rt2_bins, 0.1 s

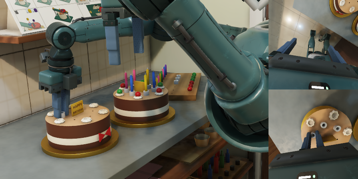R 573 41 97, 14 -3 -99, -24 -97 0, 17. L 307 173 287, 0 0 -100, 0 -100 0, 110. Base. Camera -16 891 427, 39 -88 -27, -92 -38 -6

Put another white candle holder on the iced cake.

0 128 127 128 128 128 128 182 128 128 128 128 128 128 0 128 128 128
